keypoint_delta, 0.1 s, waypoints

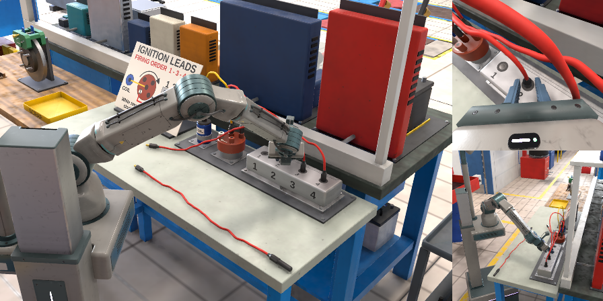R 207 881 1503, 5 70 71, 100 0 -6, 30. Base. Camera 983, 1 49 87, 100 -1 0

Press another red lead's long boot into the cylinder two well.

R499499500496502499505501499 B500500500
